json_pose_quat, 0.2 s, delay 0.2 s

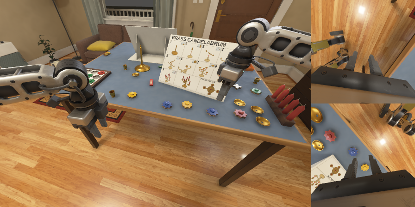R 429 -333 163, 0 0 -100, -58 81 0, 34. L 399 128 100, 0 0 -100, 94 -34 0, 34. Base. Camera 122 -16 444, 73 -13 -67, -18 -98 0
{"right": {"position": [0.429, -0.333, 0.163], "rotation": [0.001, -0.307, 0.952, 0.002], "gripper": 0.034}, "left": {"position": [0.399, 0.128, 0.100], "rotation": [0.000, -0.819, -0.574, 0.000], "gripper": 0.034}, "base": [0.000, 0.000, 0.000]}

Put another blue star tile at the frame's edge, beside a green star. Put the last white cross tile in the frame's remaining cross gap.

{"right": {"position": [0.429, -0.332, 0.163], "rotation": [0.000, -0.307, 0.952, 0.001]}, "left": {"rotation": [-0.001, -0.819, -0.574, 0.000]}, "base": [-0.040, 0.004, -0.154]}
